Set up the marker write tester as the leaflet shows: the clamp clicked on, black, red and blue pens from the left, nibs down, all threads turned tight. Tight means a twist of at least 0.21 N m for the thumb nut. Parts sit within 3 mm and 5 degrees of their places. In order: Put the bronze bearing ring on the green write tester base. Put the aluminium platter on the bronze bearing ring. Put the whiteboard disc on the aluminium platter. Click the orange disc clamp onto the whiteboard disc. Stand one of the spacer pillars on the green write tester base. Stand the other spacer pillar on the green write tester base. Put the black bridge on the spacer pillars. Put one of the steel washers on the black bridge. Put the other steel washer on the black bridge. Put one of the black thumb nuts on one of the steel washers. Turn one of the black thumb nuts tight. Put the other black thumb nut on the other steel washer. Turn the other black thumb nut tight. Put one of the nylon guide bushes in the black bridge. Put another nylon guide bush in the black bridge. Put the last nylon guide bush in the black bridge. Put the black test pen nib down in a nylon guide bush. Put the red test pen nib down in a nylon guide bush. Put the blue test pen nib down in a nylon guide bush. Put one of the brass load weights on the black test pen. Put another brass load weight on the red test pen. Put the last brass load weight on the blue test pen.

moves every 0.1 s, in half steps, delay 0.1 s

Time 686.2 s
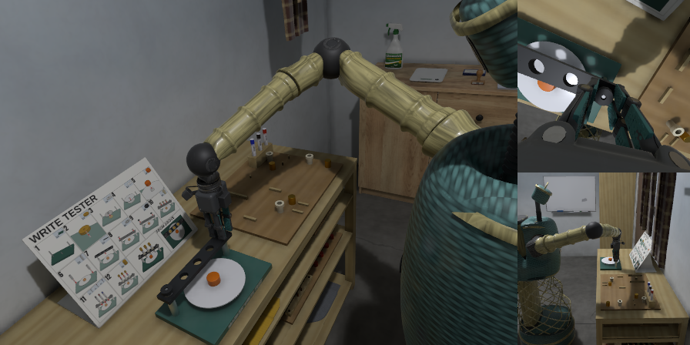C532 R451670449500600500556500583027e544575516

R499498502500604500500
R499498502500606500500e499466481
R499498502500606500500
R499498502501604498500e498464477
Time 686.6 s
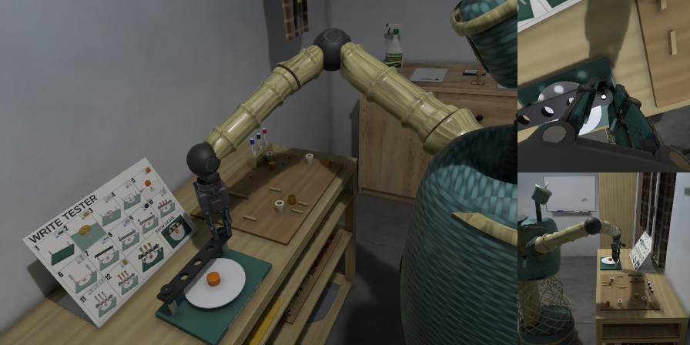C532 R451670449500600499596500528027e544570513

R499498502501604498500
R500498500501604498500e496458468
R500498500502606499500e494460467
R500498500501604498500
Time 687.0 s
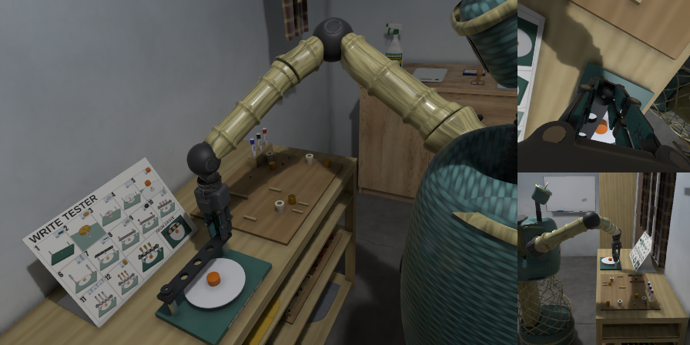C532 R451670449500600499588500453027e543562507

R500498500501604498500
R500498500501604498500e493454455
R500498500501602498500
R500500500500602500500e492456450
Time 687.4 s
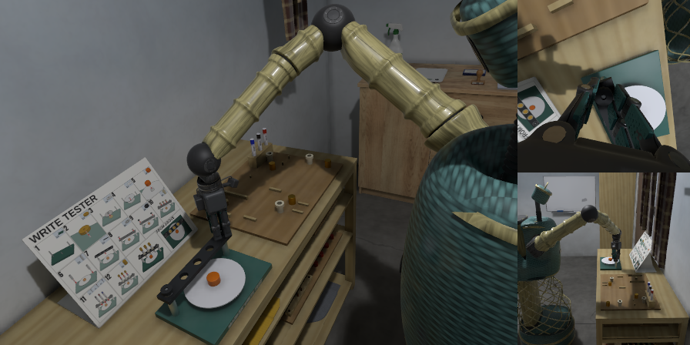C532 R451671449500600499529499404027e542552499

R500500500500604500500
R501500498500604500500e491454440
R501500498500604500500
R501500498500604500500e489458433
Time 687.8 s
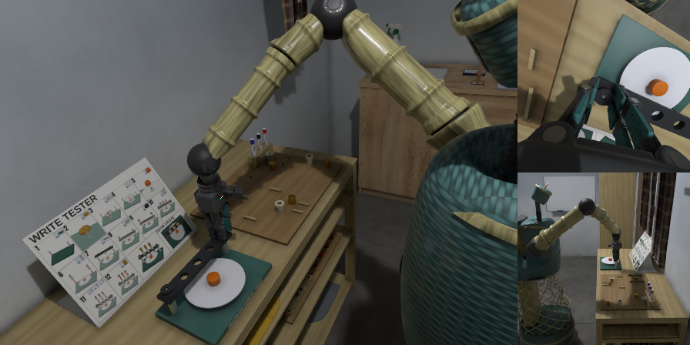C532 R451671449499600500454500411027e541542487

R499500498500598500500
R499500498500578500500
R499500496500558500500
R499500496500548500500e495486465
